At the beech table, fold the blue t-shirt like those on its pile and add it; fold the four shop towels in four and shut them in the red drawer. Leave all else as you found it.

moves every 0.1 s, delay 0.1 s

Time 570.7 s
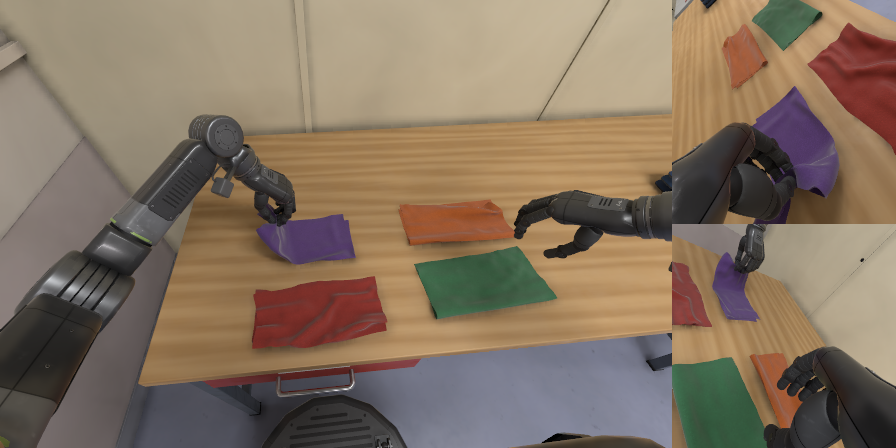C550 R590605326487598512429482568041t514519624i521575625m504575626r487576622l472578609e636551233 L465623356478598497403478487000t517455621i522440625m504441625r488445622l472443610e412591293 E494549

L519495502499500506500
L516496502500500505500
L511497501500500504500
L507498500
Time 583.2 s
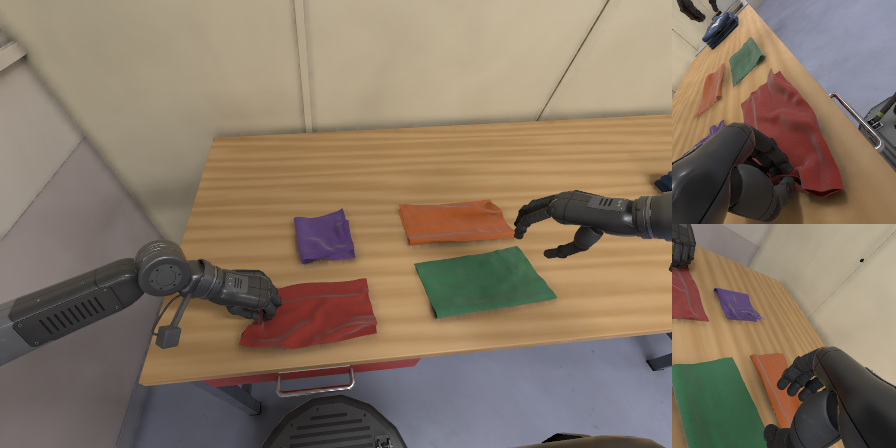C550 R590605326487598512429482568041t514519624i521575625m504575626r487576622l472578609e636551233 L460644308502600501401502486000t516455620i520441624m504440624r488440622l472438609e375585260 E494549

L494503500t501492497m501504499
L494504499t501490496i500510497m501504499r500503500l500503500
L495504499
L495503499m500504499
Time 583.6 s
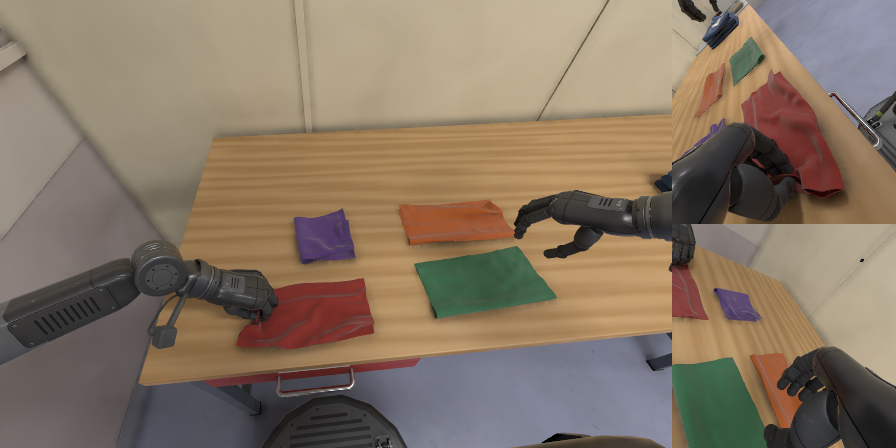C550 R590605326487598512429482568041t514519624i521575625m504575626r487576622l472578609e636551233 L459644308502600501401502486000t516456620i521442624m504441624r488443622l472441609e374584259 E494549

L495503500
L495504500t501489496i499510497m500505499r500501500
L495504500l501501500
L496503500i499511496m500505498
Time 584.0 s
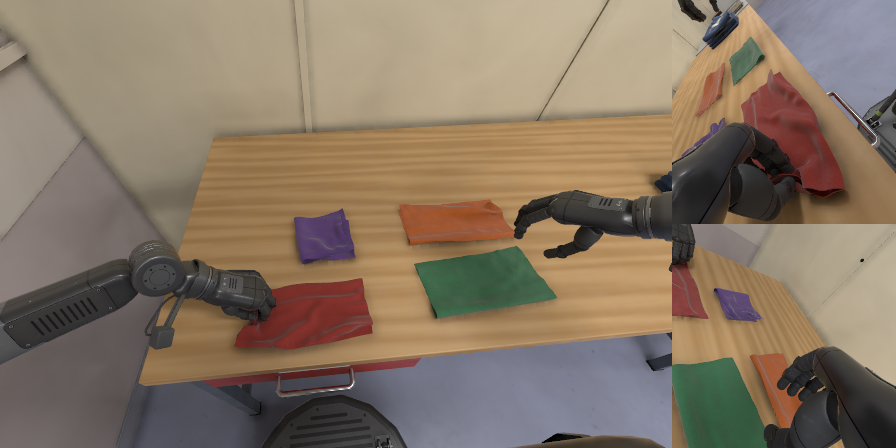C550 R590605326487598512429482568041t514519624i521575625m504575626r487576622l472578609e636551233 L458644307502600501401502486000t517456621i521442625m504442624r488445622l472443609e374584258 E494549

Lt501488495i499512496m500505498r500502500l500502500
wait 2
Lm500505498
hold
Lt501487495
L497500501
L498496500m501505498
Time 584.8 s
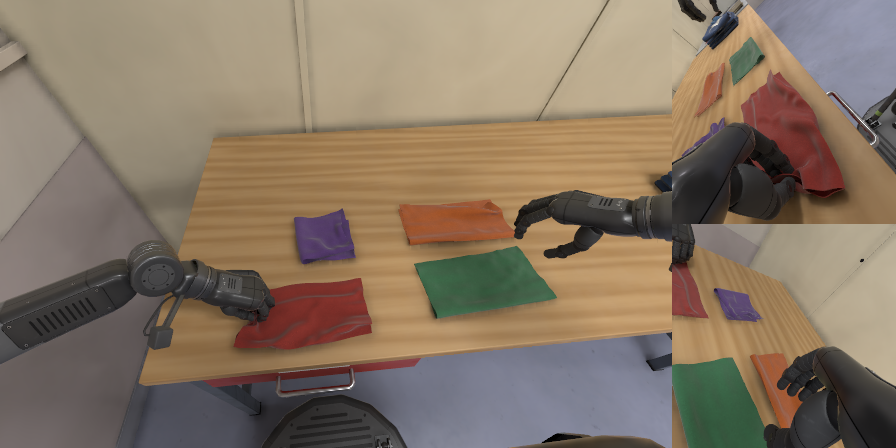C550 R590605326487598512429482568041t514519624i521575625m504575626r487576622l472578609e636551233 L457644307502600500401502486000t516456621i521442625m504442625r488447622l472445609e374584258 E494549

L500491501500500501500i500513496m501506498l500501500
L502487501r500501500
L504483501499500501500t501487494
L506481501499500502500t501486494i499514495m500506497
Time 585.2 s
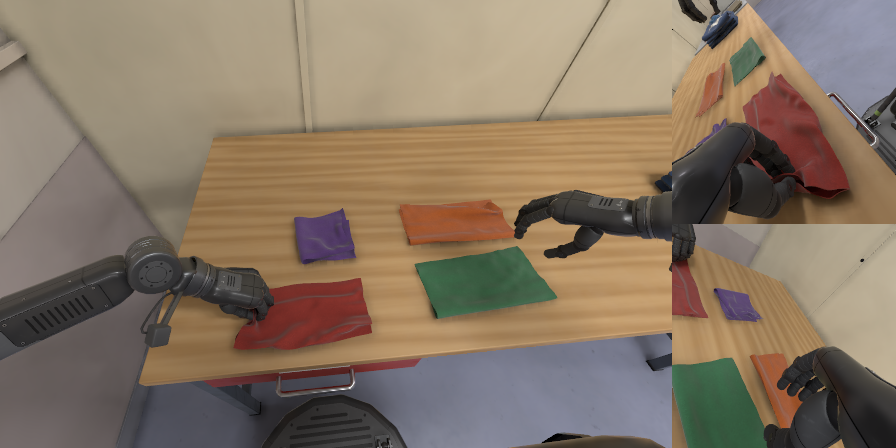C550 R590605326487598512429482568041t514519624i521575625m504575626r487576622l472578609e636551233 L458641307501600500401501486000t517456622i521442626m504443625r488447622l472446609e374583258 E494549

L508479501499500504500l501501500
L510478502499500505500r500501500
L512479502499500506500t501485494
L515480502499500507500
